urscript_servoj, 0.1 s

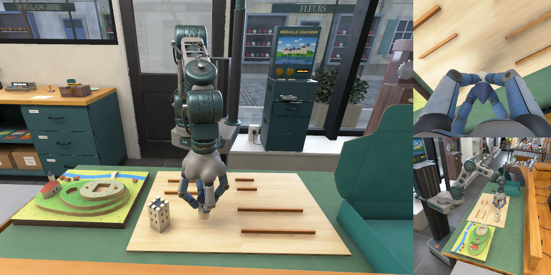R joints -10 -19 23 100 0 57 -5, 572 216 93, 0 0 -100, 83 56 0, 25, tips 0 -20 157, 22 0 157, 0 23 157, -22 0 157. Torso joints 581. Base. Camera 976 356 476, -86 -28 -42, -32 95 1
servoj([-0.1676, -0.3274, 0.4030, 1.7443, -0.0034, 0.9934, -0.0929])
rq_move(216)
set_thumb([0.000, -0.020, 0.157])
set_index([0.022, 0.000, 0.157])
set_middle([0.000, 0.023, 0.157])
set_ring([-0.022, 0.000, 0.157])
set_torso([0.581])
set_base([0.000, 0.000, 0.0000])

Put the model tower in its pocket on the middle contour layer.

servoj([-0.1681, -0.3259, 0.4049, 1.7383, -0.0033, 0.9983, -0.0940])
rq_move(239)
set_thumb([0.000, 0.003, 0.143])
set_index([-0.013, 0.000, 0.133])
set_middle([0.000, -0.012, 0.134])
set_ring([0.013, 0.000, 0.133])
set_base([0.000, 0.000, 0.0001])
